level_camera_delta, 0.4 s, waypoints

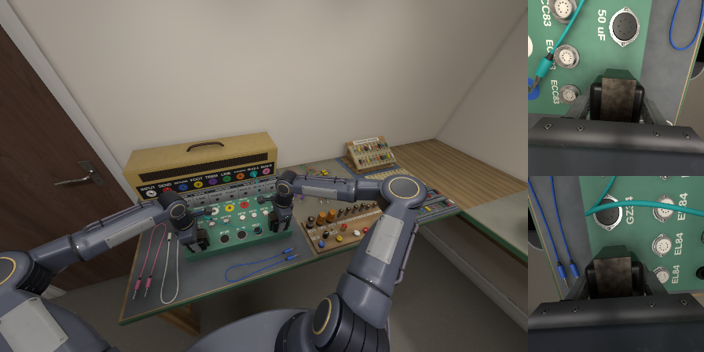R 58 640 437, -11 99 -3, -26 0 97, 68. L -256 641 352, 10 99 2, 25 -1 -97, 68. Base. Head -16 41. Camera 726, 0 66 75, 100 0 0

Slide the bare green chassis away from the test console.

R500497498500500500490 L500497502500500500490 B500500500 E501500
